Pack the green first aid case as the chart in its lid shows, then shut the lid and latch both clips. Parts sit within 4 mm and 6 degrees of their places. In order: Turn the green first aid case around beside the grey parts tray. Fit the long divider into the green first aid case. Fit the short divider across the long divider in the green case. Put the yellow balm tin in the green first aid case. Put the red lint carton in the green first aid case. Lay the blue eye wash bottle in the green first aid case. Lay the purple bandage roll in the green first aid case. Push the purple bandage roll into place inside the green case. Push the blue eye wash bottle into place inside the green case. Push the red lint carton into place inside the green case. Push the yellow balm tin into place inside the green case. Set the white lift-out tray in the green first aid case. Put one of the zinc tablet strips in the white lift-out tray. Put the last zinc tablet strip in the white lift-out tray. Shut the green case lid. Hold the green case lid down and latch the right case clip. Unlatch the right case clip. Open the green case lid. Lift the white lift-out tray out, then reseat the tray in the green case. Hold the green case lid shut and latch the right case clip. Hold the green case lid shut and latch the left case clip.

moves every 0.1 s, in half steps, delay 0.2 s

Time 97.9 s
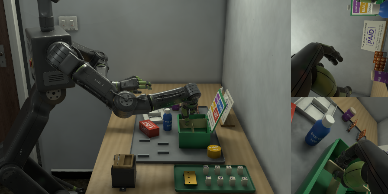C521 R543680627507600505497495600000t515540624i524554626m507552625r490543556l478541551e474635575 L494658682570538560430554548058t515490624i524417625m506417625r490460566l479461560e429632738

R497494499499502503500
hold
R497496499500504500500
R497496499500504500500
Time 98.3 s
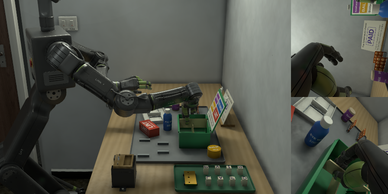C521 R543680627505600505498495600000t515540624i524554626m507552625r490543556l478541551e474635575 L494658682570538560430554548058t515490624i524417625m506417625r490460566l479461560e429632738

R497496499500504500500
hold
R497496499500502500500
hold
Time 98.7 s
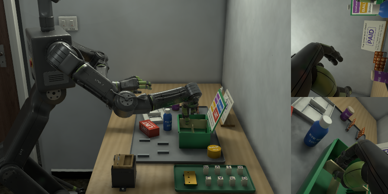C521 R543680627505600505501495600000t515540624i524553626m507552625r490543556l478541551e474635574 L494658681570538560430554548058t515490624i524417625m506417625r490460566l479461560e429632738

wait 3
R497496502
hold
R497496502
hold
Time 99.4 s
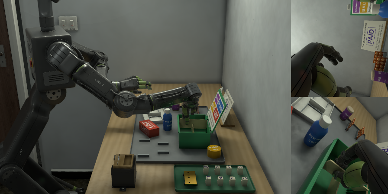C521 R543680627505600505501495600000t515540624i524553626m507552625r490543556l478541551e474635574 L494658682570538560430554548058t515490624i524417625m506417625r490460566l479461560e429632738

R497496502
hold
hold
R497498502499500498500t501514495
R497500502499498496500
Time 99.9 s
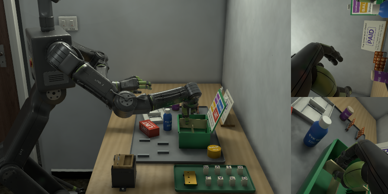C521 R543679627505600505501495600000t515540624i524553626m507552625r490543556l478541551e474635574 L494658682570538560430554548058t515490624i524417625m506417625r490460566l479461560e429632738

R496500501
R497500499499498496500
R497502499
R497506499
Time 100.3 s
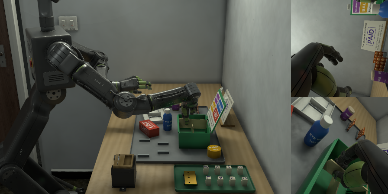C521 R543680627507600505500495600000t515540624i524553626m507552625r490543556l478541551e473636574 L494658682570538560430554548058t515490624i524417625m506417625r490460566l479461560e429632738

R497508502
R497508502
R498508501
R497508499
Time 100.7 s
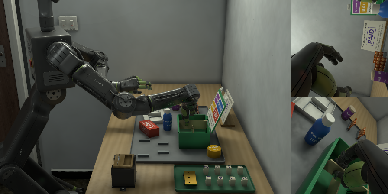C521 R543682627508600505499495600000t516540624i524554626m507552625r490543556l478541551e473636574 L494658682570538560430554548058t515490624i524417625m506417625r490460566l479461560e429632738

R497508502
R497508502
R498508501
R498508501
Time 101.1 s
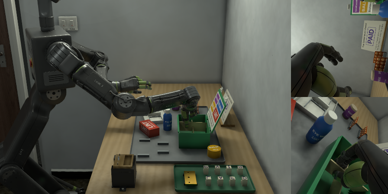C521 R543684627508600505499495600000t516540624i524553626m507552625r490543556l478541551e472637574 L494658682570538560430554548058t515490624i524417625m506417625r490460566l479461560e429632738

R498508501
R496508501
R496508501
R498506501
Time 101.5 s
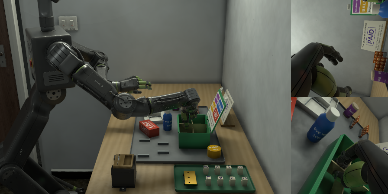C521 R543687627508600505499495600000t516540624i524553626m507552625r490543556l478541551e472638575 L494658681570538560430554548058t515490624i524417625m506417625r490460566l479461560e429632738

R498506501
R498506501
R498508501
R498506501
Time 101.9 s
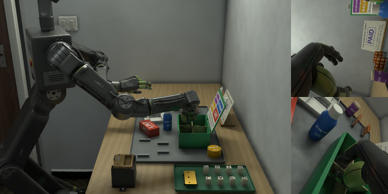C521 R543689627508600505499495600000t516540624i524553626m507552625r490543556l478541551e472638576 L494658681570538560430554548058t515490624i524417625m506417625r490460566l479461560e429632738

R497502502
R497498502
hold
hold
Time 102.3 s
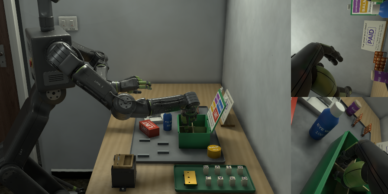C521 R543690627508600505499495600000t516540624i524553626m507552625r490543556l478541551e472638576 L494658681570538560430554548058t515490624i524417625m506417625r490460566l479461560e429632738

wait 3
Rt501510497i499497499m499495498
Rt500503499i500499499m500498499
Rt500499500i500501500m500501500
Rt500497500i500504500m500504500
R497498499t500495500i500507500m500507500
Rt500489500i500511500m500512500r500498503l501498503
Rt500492500i500508500m500509500r500498507l500498505
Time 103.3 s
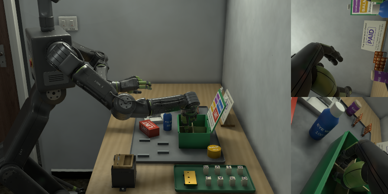C521 R543690627508600505499495600005t515536624i524557626m506556625r490543556l478541551e472638576 L494658682570538560430554548058t515490624i524417625m506417625r490460566l479461560e429632738

Rt500496500r500499505l500499504
Rr500500503l500500502
Rr500500502l500500502
hold
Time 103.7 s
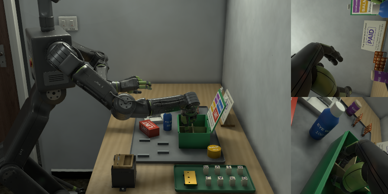C521 R543690627508600505499495600020t515529624i524565626m506565625r490541563l478539557e472638576 L494658682570538560430554548058t515490624i524417625m506417625r490460566l479461560e429632738

Rr500500502
R497494502r500500502l501500502
R497484502r500500502
R497470499
R497450499r500499501l500500501
R498438494500502500500l500500501
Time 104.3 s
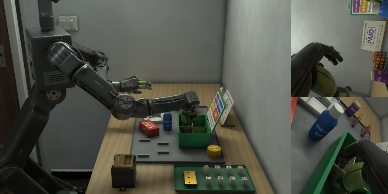C521 R543687627508600505499495600020t515529624i524565626m506565625r490541565l479539558e472638575 L494658682570538560430554548058t515490624i524417625m506417625r490460566l479461560e429632738

R501434480500508500500
R502438460500514500500t500492500i500507500m500507500
R505444435501522502500t500480500i500519500m500519500
R509452415501530502500t500475500i500524500m500525500
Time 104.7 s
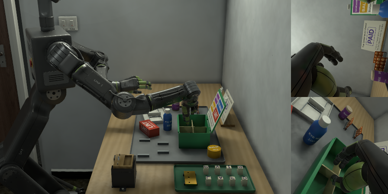C521 R544674622509599505505495600023t515528624i524566626m506566625r490540566l479539559e472634569 L494658682570538560430554548058t515490624i524417625m506417625r490460566l479461560e429632738

R512454406499534503500
R514458405499536503500
R516468412501540502500
R520480422501546502500
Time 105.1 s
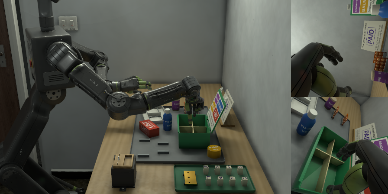C521 R547665602508600503529495596070t515504624i524589626m506590625r490540566l479539559e468630558 L494658681571538560430554548058t515490624i524417625m506417625r490460566l479461560e429632738

R524492431499550503500
R527502439499554503500
R529506442499554503500
R529506445499554503500
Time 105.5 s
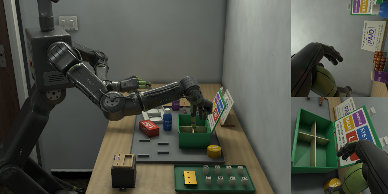C521 R553663587506600501562495578072t515503624i524590626m506590625r490540566l479539559e464628552 L494658681570538560430554548058t515490624i524417625m506417625r490460566l479461560e429632738

R527510451499554503500
R527516461499552503500
R526524478499546503500
R524532496500540500500
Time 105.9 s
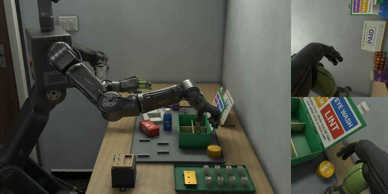C521 R560666576504600499588497548072t515503624i524590626m506590625r490540566l479539559e464627551 L494658681570538560430554548058t515490624i524417625m506417625r490460566l479461560e429632738

R520540513500536500500
R520544523499534503500
R519544526499530503500
R517540522500528500500
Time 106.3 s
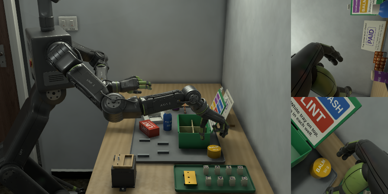C521 R565675577502600499598499522072t515503624i524590626m506590625r490540566l479539559e466631557 L494658682570538560430554548058t515490624i524417625m506417625r490460566l479461560e429632738

R511530517500522500500
R505518511500514500500
R502506506
hold
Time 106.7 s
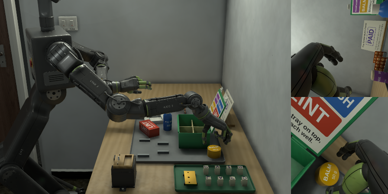C521 R568682581501600499600499506072t515503624i524590626m506590625r490540566l479539559e469634563 L494658682570538560430554548058t515490624i524417625m506417625r490460566l479461560e429632738

hold
hold
R497504499
R497512499498500501500
R497522499499500503500
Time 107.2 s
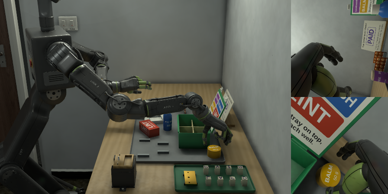C521 R568683581501600499600499505072t515503624i524590626m506590625r490540566l479539559e469634564 L494658681570538560430554548058t515490624i524417625m506417625r490460566l479461560e429632738

R496526498
R494524499501500502500
R496518498
R497506499
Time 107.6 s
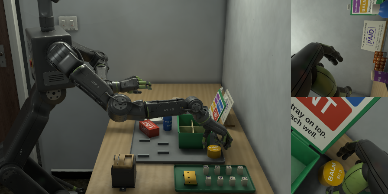C521 R568689581499600499600501505072t515503624i524590626m506590625r490540566l479539559e469636566 L494658682570538560430554548058t515490624i524417625m506417625r490460566l479461560e429632738

hold
hold
hold
Rt500507500i500496500m500495500
hold
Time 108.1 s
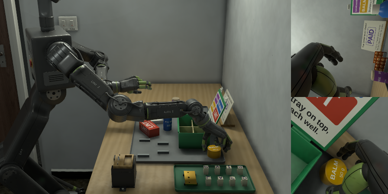C521 R568690580499600499600501505072t515503624i524590626m506590625r490540566l479539559e469636566 L494658682570538560430554548058t515490624i524417625m506417625r490460566l479461560e429632738

Ri500496500m500495500
Rt500505500i500496500m500495500
Rt500505500i500496500m500495500
Ri500495500m500495500
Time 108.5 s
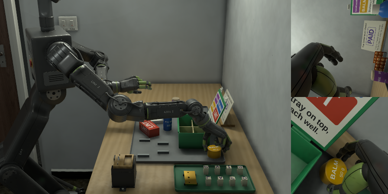C521 R568690580499600499600501505060t515510624i524585626m506585625r490540566l479539559e469636566 L494658682570538560430554548058t515490624i524417625m506417625r490460566l479461560e429632738

Rt500504500i500495500m500495500
Rt500499500i499500500m500495500
Rm500495500
Rt500504500i499498500m500499500
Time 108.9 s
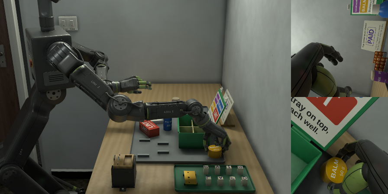C521 R568690580499600499600501505053t515512624i524581626m506579625r490540566l479539559e469636566 L494658682570538560430554548058t515490624i524417625m506417625r490460566l479461560e429632738

Rt500510499i500495499m500498499r500501498l500500498
Rt500513499i500494499m500498499r500500497l501500497
Rt500511499m500496499
Rt501511499i500494500m500495499r500500497l501501497
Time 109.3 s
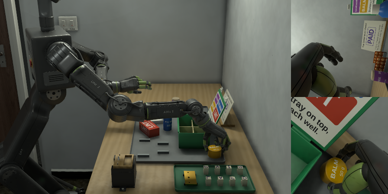C521 R568690580499600499600501505052t515513624i524581625m506579625r490540564l479539558e469636566 L494658682570538560430554548058t515490624i524417625m506417625r490460566l479461560e429632738

Rr500500497
Rl500500498
Rr500500497l500500498
R498492501
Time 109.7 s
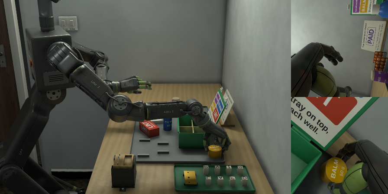C521 R568690580499600499600501505051t515514624i524581625m506579625r490540560l479540555e469636566 L494658681570538560430554548058t515490624i524417625m506417625r490460566l479461560e429632738

R498486501r500501497l500501498
R496472501500502500500
R494460499500504500500
R488444493500508500500r499501499l500501498
R481430489500516500500
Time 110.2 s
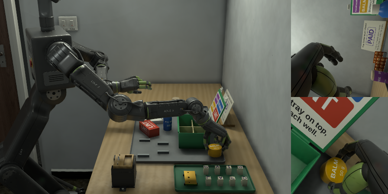C521 R568687580499600499600501504051t515514624i524581625m506579625r491541558l479541552e469635564 L494658682570538560430554548058t515490624i524417625m506417625r490460566l479461560e429632738

R471422488500526500500e489482464
R463420491500536500500t502511499r500501499
R459428508500542500500
R458440535500546500500
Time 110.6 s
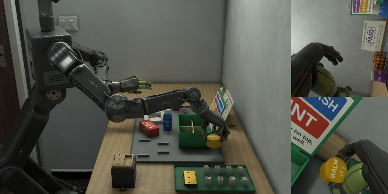C521 R564672578499600499599501489051t515514624i524581626m506579625r490542557l478542551e466632557 L494658681570538560430554548058t515490624i524417625m506417625r490460566l479461560e429632738

R459456561500548500500
R459468582500550500500
R461478593500550500500
R463484596500548500500
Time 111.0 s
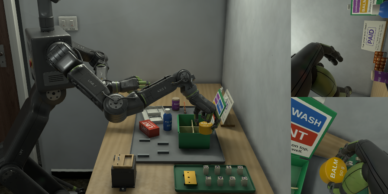C521 R555661586500600500590500456051t516514624i524581626m506579625r490542556l478542551e468634562 L494658682570538560430554548058t515490624i524417625m506417625r490460566l479461560e429632738

R467494599500542500500
R472508600501536502500
R478520598501530502500
R483526598498524501500
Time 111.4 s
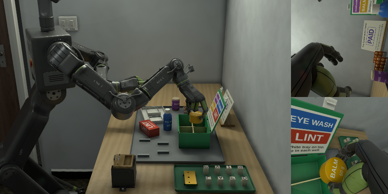C521 R548659606501600500570499429051t516514624i524581626m506579625r490542556l478542551e474638580 L494658682570538560430554548058t515490624i524417625m506417625r490460566l479461560e429632738

R485530596498522501500
R487528590500520500500e509498583
R487524575500516500500e505494569
R490516554500512500500
